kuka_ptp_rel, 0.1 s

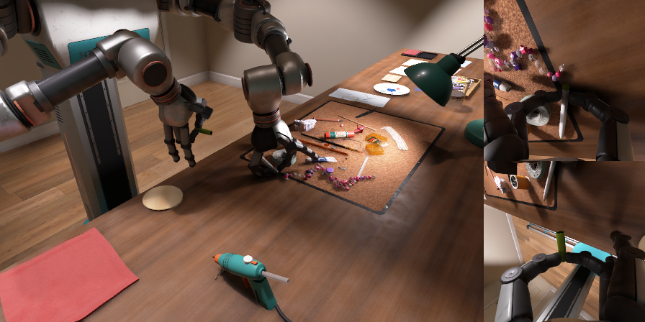R joints 60 36 -61 117 89 -78 153, 516 -52 107, -10 56 -82, 15 -81 -57, 3, tips 0 -13 128, 23 78 145, 0 8 130, -23 77 145. L joints 82 3 -98 45 -100 82 -71, 674 51 3, 8 17 -98, -42 -89 -19, 10, tips 0 16 129, 23 -102 129, 0 -12 131, -23 -102 129. Torso joints 603. Camera 1077 -554 475, -55 65 -52, 77 64 -2

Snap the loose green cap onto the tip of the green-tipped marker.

R: GRIP(0.0)
L: GRIP(2.7)
L: SET_thumb({thumb_x 0.0, thumb_y -1.5, thumb_z 0.1})
L: SET_middle({middle_x 0.0, middle_y 1.5, middle_z 0.0})
